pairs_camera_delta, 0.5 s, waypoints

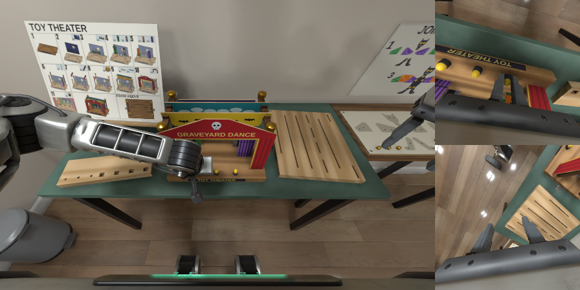R 365 14 301, 0 62 78, -70 -56 44, 60. L -68 87 536, 1 30 95, -100 0 1, 16. Base. Head 0 52. Camera 529, 0 -62 -79

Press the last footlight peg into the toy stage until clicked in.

R: position x=+0 y=+0 z=+0 | L: position x=-1 y=+11 z=+14 rotation rx=-0.4 ry=-0.4 rz=+0.3 grip=-16 | base forward=+0 left=+0 turn_left=+0.0 | head pan=+0.0 tilt=-0.1
